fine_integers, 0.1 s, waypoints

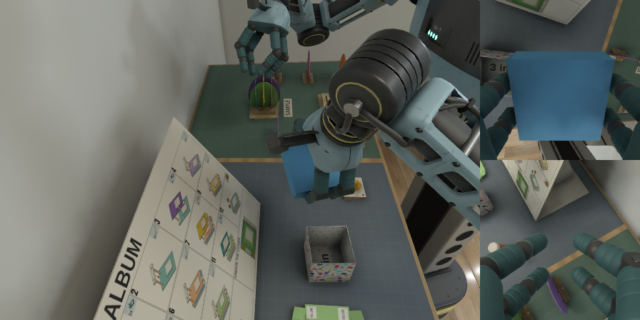R 467 -129 265, 43 43 -79, 68 -73 -3, 21, tips 19 -19 131, 19 19 131, -19 19 131, -19 -19 131. L 451 152 240, 3 -40 -92, -5 -92 40, 77, tips 19 46 131, 19 -47 131, -19 -47 132, -19 47 132. Base. Camera 611 460 600, -10 -70 -71, -97 22 -8
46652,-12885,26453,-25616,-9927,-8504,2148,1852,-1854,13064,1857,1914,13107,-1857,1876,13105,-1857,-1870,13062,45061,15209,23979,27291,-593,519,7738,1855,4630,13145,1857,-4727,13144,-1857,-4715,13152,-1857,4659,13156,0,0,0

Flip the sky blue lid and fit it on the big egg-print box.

46360,-13523,26108,-26246,-9722,-8372,2175,1851,-1859,13060,1857,2026,13060,-1857,1975,13095,-1857,-1817,13049,44368,17732,21689,29579,-2337,339,6311,1854,4349,13165,1857,-4230,13236,-1857,-4319,13237,-1857,4318,13227,-3,22,0
